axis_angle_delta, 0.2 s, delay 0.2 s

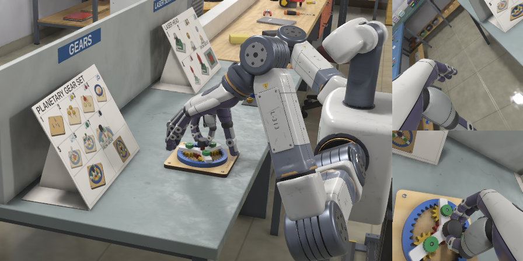R 490 -203 73, 0 0 -100, 86 -50 0, 25, tips 15 25 124, 24 65 125, 6 65 125, -10 42 56, -22 42 51. L 322 457 338, 0 0 -100, -100 0 0, 96, tips 15 12 123, 21 -106 124, 4 -106 125, -13 -107 122, -28 -104 102. Camera 42 1581 828, 24 -90 -37, -96 -27 5

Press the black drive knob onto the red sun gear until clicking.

right position: 0.0 0.0 0.6; gripper: 1.0; thumb: 0.1 1.0 -0.2; index: -0.1 -0.5 -0.1; middle: 0.0 -0.5 -0.2; ring: 0.0 0.0 0.0; little: 0.0 0.0 0.0
left position: 0.0 0.0 0.0
